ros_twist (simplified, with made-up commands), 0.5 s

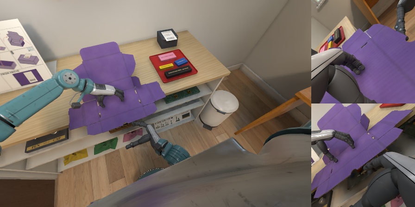R 356 5 -1, 38 89 -25, 87 -44 -25, 96, tips 15 -12 123, 21 106 124, 4 107 125. L 545 44 17, 1 -1 -100, -3 100 -1, 79, tips 15 1 124, 21 -94 125, 5 -92 125. Base. Camera 154 -27 529, 49 -21 -84, -39 -92 0

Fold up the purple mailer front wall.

right_twist: {linear: {x: 0.041, y: -0.003, z: 0.088}, angular: {x: -0.46, y: -0.24, z: 0.26}}
right_gripper: {position: 0.096}
right_thumb: {thumb_x: 0.000, thumb_y: 0.000, thumb_z: 0.000}
right_index: {index_x: 0.000, index_y: 0.000, index_z: 0.000}
right_middle: {middle_x: 0.000, middle_y: 0.000, middle_z: 0.000}
left_twist: {linear: {x: 0.000, y: 0.000, z: 0.000}, angular: {x: 0.00, y: 0.00, z: 0.00}}
left_gripper: {position: 0.078}
left_thumb: {thumb_x: 0.001, thumb_y: -0.002, thumb_z: 0.000}
left_index: {index_x: 0.000, index_y: 0.000, index_z: 0.000}
left_middle: {middle_x: -0.001, middle_y: -0.002, middle_z: 0.000}
cmd_vel: {linear: {x: 0.000, y: 0.000}, angular: {z: 0.000}}
